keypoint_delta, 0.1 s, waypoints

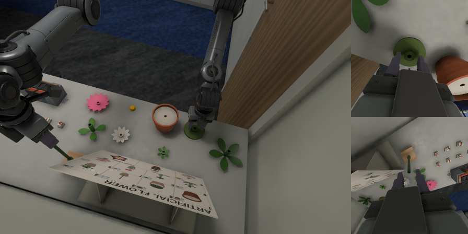R -305 494 210, 0 100 0, -87 0 49, 34. L 167 690 385, 0 100 0, -100 0 -1, 46. Base. Camera 731, 9 85 52, 99 -11 0

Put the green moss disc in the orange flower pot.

R499501499 L500518500 B500500500
